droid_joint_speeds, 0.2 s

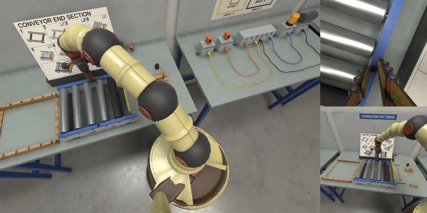R joints -10 45 21 58 0 56 100, 773 130 106, 0 0 -100, 100 0 0, 19. Torso joints 284. Base. Camera 30 154 905, 34 -28 -90, -62 -78 1

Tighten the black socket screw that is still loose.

[0.00, 0.06, -0.03, -0.05, -0.04, 0.06, 0.02, 1.00, 0.000, 0.000, 0.000, 0.00]
